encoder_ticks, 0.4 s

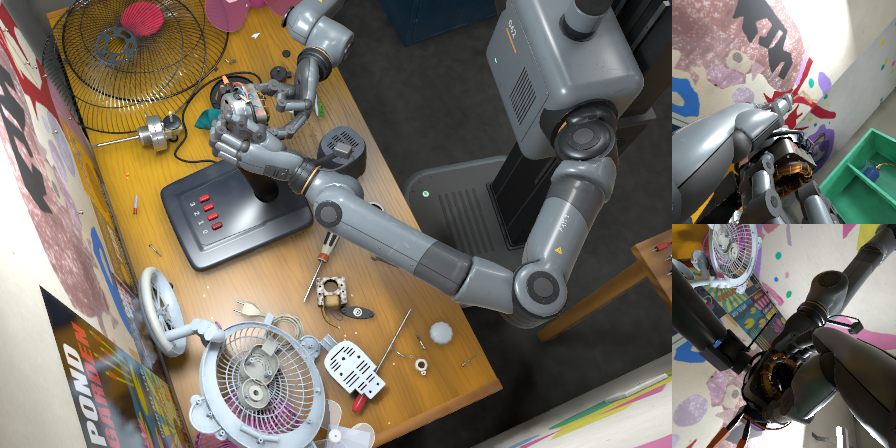R joints 49 45 -34 103 -120 10 88, 641 38 393, 94 21 27, -21 98 -2, 69, tips 17 5 124, 28 91 125, 6 91 124, -14 43 57. L joints 68 71 -56 96 -137 -5 -52, 661 43 410, 18 -98 0, -95 -18 -26, 0, tips 67 -95 79, 27 -81 104, 6 -85 111, -16 -80 106. Torso joints 554. Base. Camera 676 656 1384, -12 -36 -93, -98 22 4
2608,2557,1659,3215,678,2165,3044,69,17,5,124,28,91,125,6,91,124,-14,43,57,2816,2850,1412,3142,484,1995,1452,0,67,-95,79,27,-81,104,6,-85,111,-16,-80,106,554,0,0,2048

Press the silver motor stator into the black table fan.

2649,2564,1624,3176,708,2138,3037,54,21,56,111,26,64,123,6,64,119,-13,42,58,2794,2852,1435,3160,489,2005,1439,0,67,-95,79,27,-81,105,6,-85,111,-16,-77,105,554,0,0,2048
